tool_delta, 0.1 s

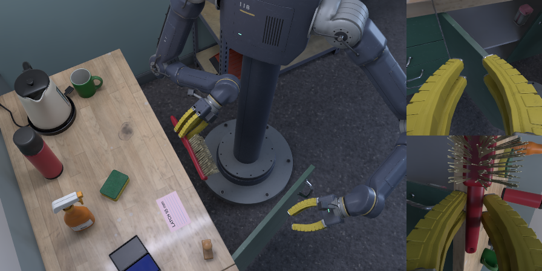R -106 1322 711, -71 45 -54, -41 -89 -20, 20. L 270 1325 392, -84 54 -7, -18 -15 97, 25. Camera 2194, -2 88 47, 100 2 0

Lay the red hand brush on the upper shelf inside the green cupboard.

R527458503501497502493 L443507504499499500499
